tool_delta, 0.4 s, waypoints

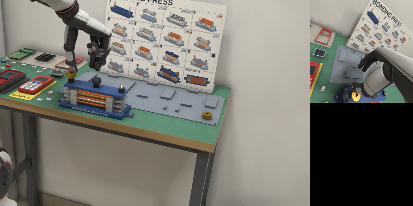R -180 419 1108, 0 100 -1, 65 1 76, 54, tips 28 31 177, 34 106 178, 9 106 178, -14 57 94, -31 55 85. Base. Camera 523, 4 43 90, 100 -9 0

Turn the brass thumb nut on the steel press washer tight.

R475475501497500499501t489499499i500500500r500500499l501501499 B500500500
